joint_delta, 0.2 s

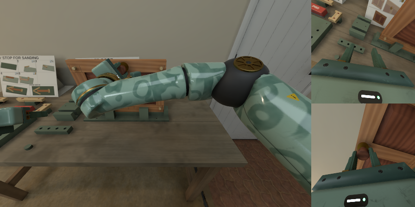R joints 122 -11 -99 85 57 -113 -162, 617 134 295, 100 1 -1, -1 -50 -87, 34. L joints 3 69 33 136 82 -98 72, 490 442 173, 78 17 -61, 21 -98 -1, 52. Torso joints 210. Base. Head 0 36. Camera 212 0 428, 81 0 -59, 0 -100 0

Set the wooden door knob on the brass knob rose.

R502499498478494531479490 L500500499499500501500500 B500500500
